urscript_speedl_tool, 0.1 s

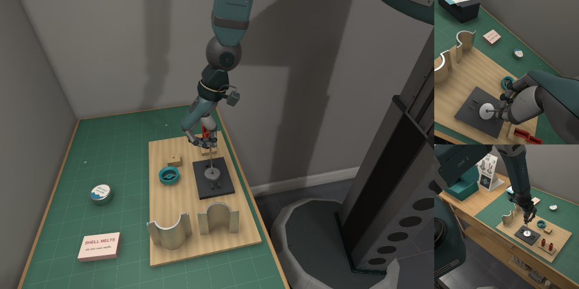R -39 430 499, 29 96 -1, -95 29 -7, 0, tips 14 32 125, 21 40 115, 5 42 112. Camera 576, -2 65 76, 100 3 0

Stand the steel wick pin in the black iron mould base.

speedl(in_tool([-0.009, 0.002, 0.012, 0.00, 0.00, 0.00]), a=5)
rq_move(255)
set_thumb([0.000, 0.000, 0.000])
set_index([0.000, 0.000, 0.000])
set_middle([0.000, -0.014, -0.013])
